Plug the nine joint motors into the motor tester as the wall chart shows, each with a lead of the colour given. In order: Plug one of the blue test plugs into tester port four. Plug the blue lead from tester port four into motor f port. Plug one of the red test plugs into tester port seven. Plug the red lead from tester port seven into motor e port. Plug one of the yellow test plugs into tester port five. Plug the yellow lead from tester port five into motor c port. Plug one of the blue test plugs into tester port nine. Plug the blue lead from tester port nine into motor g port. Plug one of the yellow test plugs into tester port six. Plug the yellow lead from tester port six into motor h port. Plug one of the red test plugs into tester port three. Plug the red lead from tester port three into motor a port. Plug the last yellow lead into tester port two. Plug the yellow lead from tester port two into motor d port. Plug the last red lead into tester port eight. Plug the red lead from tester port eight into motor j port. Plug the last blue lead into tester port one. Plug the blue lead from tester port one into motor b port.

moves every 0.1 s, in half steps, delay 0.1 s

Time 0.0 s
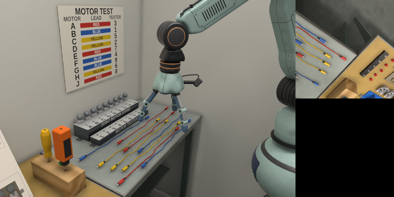C522 R518580417500600500459500409142t500418647i571541647m429541647e593477433

hold
B505501498
B516503492
B531506484
B545508478
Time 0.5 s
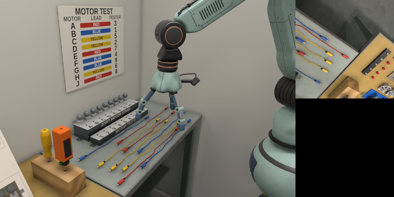C522 R512580421499600500457500410142t500418647i571541647m429541647e587477435

B553509475
B554509474
B550509476
B541507480
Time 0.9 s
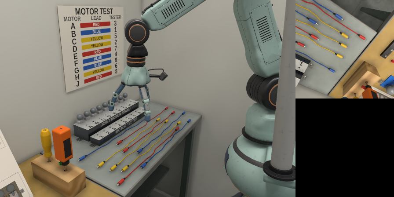C522 R490581435500600500451500413142t500418647i571541647m429541647e569477442

B527505486
B512502493
hold
hold
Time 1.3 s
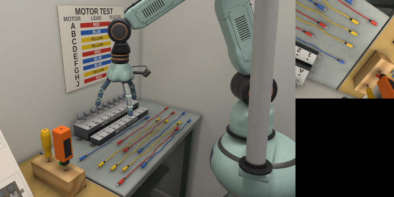C522 R480581442500600500448500415142t500418647i571541647m429541647e557477448

hold
hold
hold
hold
